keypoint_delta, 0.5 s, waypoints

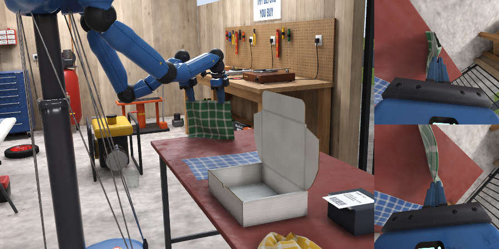R 154 322 1902, 11 97 19, 49 -22 84, 2. L 7 321 1988, 16 96 21, 49 -27 83, 2. Base. Camera 527, -1 22 97, 100 5 0

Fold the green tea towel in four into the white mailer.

R455570418514494525509492517 L458568418494496513499496521 B500500500
